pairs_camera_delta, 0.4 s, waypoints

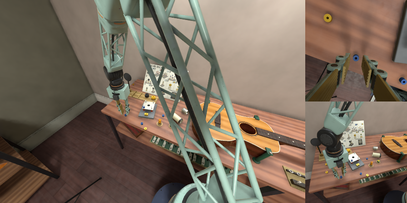R -223 80 812, 1 74 67, 98 13 -16, 32. Base. Head -5 42. Camera 653, 0 -74 -67

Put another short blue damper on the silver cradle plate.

position x=+0 y=+18 z=+16 rotation rx=+0.0 ry=-0.2 rz=+0.2 | base forward=+0 left=+0 turn_left=+0.0
